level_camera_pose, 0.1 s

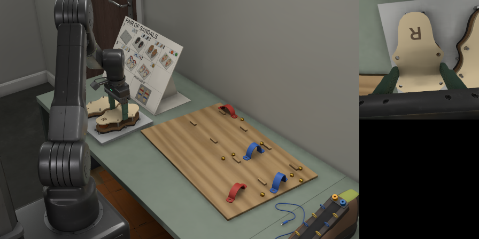R -242 1002 1563, -1 100 0, -62 0 78, 79. Base. Camera 1071, 0 55 83, 100 1 0
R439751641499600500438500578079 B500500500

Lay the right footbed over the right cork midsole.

R439751641500600500438500578069
